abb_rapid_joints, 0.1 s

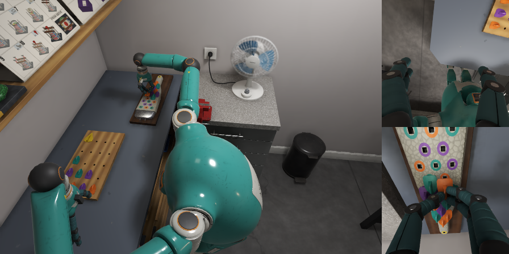R joints 111 125 -98 87 100 -85 -6, 314 -682 97, -2 -11 -99, 98 -18 0, 1, tips 0 -9 146, 12 10 146, -12 8 147. L joints 123 72 -54 108 -59 115 -16, 400 189 282, 0 0 -100, 0 -100 0, 126, tips 0 75 145, 12 -74 147, -12 -74 147. Torso joints 412. Base. Camera 53 495 1002, 0 -69 -73, -100 2 -2
T_ROB_R: MoveAbsJ [111.4,125.4,-97.9,86.8,99.9,-85.0,-5.6], vmax, fine, tool0;
T_ROB_R: g_MoveTo 0.9;
T_ROB_R: Set_thumb [0.0,-9.0,145.5];
T_ROB_R: Set_index [11.5,9.6,146.2];
T_ROB_R: Set_middle [-11.5,8.4,146.6];
T_ROB_L: MoveAbsJ [123.3,72.3,-53.8,107.8,-59.4,114.6,-16.3], vmax, fine, tool0;
T_ROB_L: g_MoveTo 126.1;
T_ROB_L: Set_thumb [0.0,75.1,145.4];
T_ROB_L: Set_index [11.5,-74.0,146.6];
T_ROB_L: Set_middle [-11.5,-74.0,146.6];
Set_torso [411.8];
Set_base [0.0,0.0,0.0];

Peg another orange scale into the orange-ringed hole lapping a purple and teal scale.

T_ROB_R: MoveAbsJ [110.8,125.6,-99.1,87.8,99.9,-82.7,-5.0], vmax, fine, tool0;
T_ROB_R: g_MoveTo 0.0;
T_ROB_R: Set_thumb [0.0,-2.9,142.7];
T_ROB_R: Set_index [11.5,6.0,145.0];
T_ROB_R: Set_middle [-11.5,3.8,144.8];
